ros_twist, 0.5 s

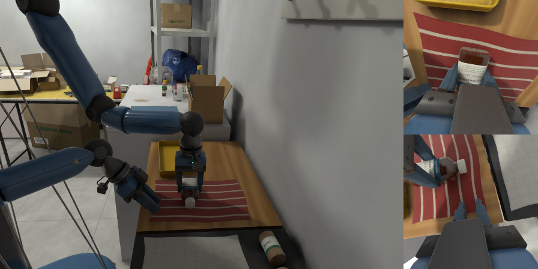R 437 -70 34, 64 0 -77, 0 -100 0, 26. L 543 14 35, 0 1 -100, 100 -1 0, 54. Base. Camera 510 -699 540, 8 91 -40, 100 -7 4

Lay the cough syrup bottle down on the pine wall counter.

right_twist: {linear: {x: 0.000, y: 0.000, z: 0.000}, angular: {x: 0.00, y: 0.00, z: 0.00}}
right_gripper: {position: 0.026}
left_twist: {linear: {x: -0.003, y: 0.000, z: -0.032}, angular: {x: 0.00, y: -0.01, z: 0.02}}
left_gripper: {position: 0.075}
cmd_vel: {linear: {x: 0.000, y: 0.000}, angular: {z: 0.000}}
